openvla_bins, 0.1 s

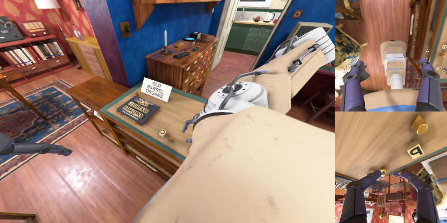R 101 130 610, -51 68 53, 24 70 -68, 45, tips 0 -31 146, 0 31 146. L -297 146 238, 0 71 71, 53 -60 60, 126, tips 0 75 146, 0 -74 147. Base. Head -58 45. Camera 611, 0 -70 -71

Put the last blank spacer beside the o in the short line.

144 141 116 128 119 121 91 128 128 128 128 128 128 128 128 128 128 128 128 255 128 128 128 128 128 128 128 128 128 128 128
